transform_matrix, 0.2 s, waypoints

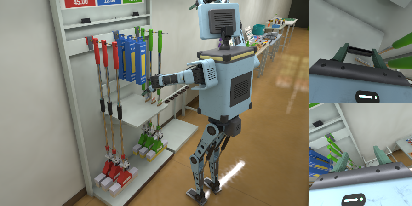R 485 -188 805, 87 6 -49, 6 -100 -1, 76. L 635 229 98, 65 40 -64, 53 -85 1, 68. Base. Camera -865 1325 961, 69 -56 -46, -63 -78 0
right matrix: 0.492 0.062 0.868 0.485 0.025 -0.998 0.057 -0.188 0.870 -0.007 -0.493 0.805; gripper: 0.076
left matrix: 0.540 0.533 0.651 0.635 0.347 -0.846 0.405 0.229 0.767 0.007 -0.642 0.098; gripper: 0.068
base: 0.000 0.000 0.000

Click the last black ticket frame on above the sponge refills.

right matrix: 0.494 0.061 0.867 0.486 0.025 -0.998 0.056 -0.188 0.869 -0.006 -0.494 0.804
left matrix: 0.529 0.507 0.681 0.606 0.309 -0.862 0.402 0.225 0.791 -0.002 -0.612 0.110; gripper: 0.065
